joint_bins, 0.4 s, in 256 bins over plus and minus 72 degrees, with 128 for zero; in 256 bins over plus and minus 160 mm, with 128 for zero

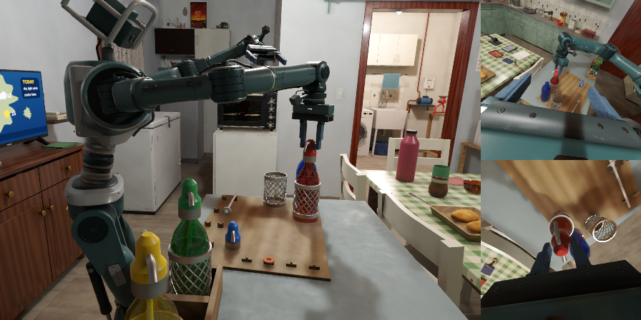R joints 99 42 -92 60 -86 97 165, 580 -346 244, 0 0 -100, -56 83 0, 38. L joints 104 13 -71 38 -39 80 -58, 596 -9 500, -4 -93 -37, -100 4 0, 110. Torso joints 480. Base. Camera 37 -1167 421, 35 91 -23, 93 -36 2

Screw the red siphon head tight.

132 126 130 124 128 134 99 87 128 128 128 128 128 128 128 255 128 128 128 128
